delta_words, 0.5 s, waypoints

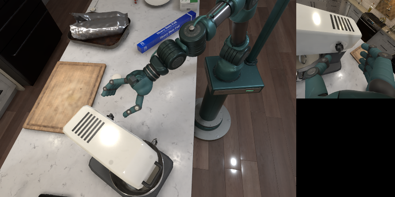R -164 549 320, -78 47 -41, -59 -37 71, 79, tips 0 -50 145, 35 48 147, 12 48 147, -12 48 147, -35 47 147. Camera 1790, -9 85 51, 99 10 0

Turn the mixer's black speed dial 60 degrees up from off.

R left 30 near 2 cw 1 open 1t500499500i500500500m500501500r500501500l500501500
